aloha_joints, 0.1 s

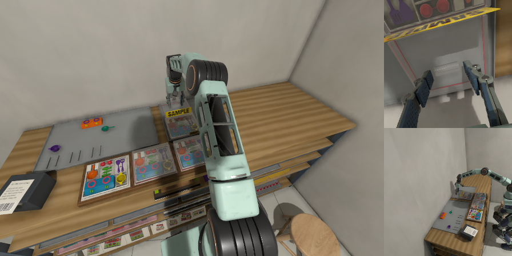R joints 11 57 15 54 -14 57 2, 754 -51 53, 24 -1 -97, 1 100 0, 64. Torso joints 264. Base. Camera -3 108 603, 67 -23 -70, -33 -94 0
[0.192, 0.989, 0.262, 0.941, -0.247, 0.991, 0.044, 0.46, 0.264, 0.000, 0.000, 0.000]

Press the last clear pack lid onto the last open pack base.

[0.192, 0.990, 0.261, 0.942, -0.247, 0.989, 0.044, 0.46, 0.264, 0.000, 0.000, 0.000]
